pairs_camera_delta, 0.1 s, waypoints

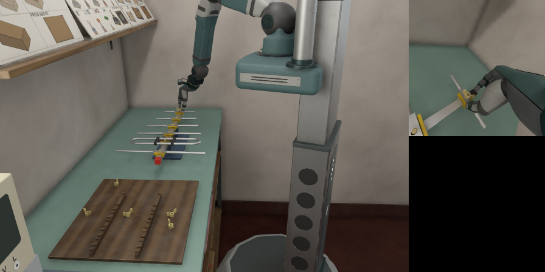R -112 -147 1691, -18 93 33, -36 -38 85, 18, tips 15 24 124, 15 72 125, 6 43 69. Base. Camera 623, -3 -92 -39

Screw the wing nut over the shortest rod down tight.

position x=+0 y=+1 z=-1 rotation rx=+0.4 ry=-0.8 rz=-1.9 grip=-1 thumb thumb_x=+0 thumb_y=-1 thumb_z=+0 index index_x=+0 index_y=-2 index_z=+0 middle middle_x=+0 middle_y=+1 middle_z=+4 | base forward=+0 left=+0 turn_left=+0.0
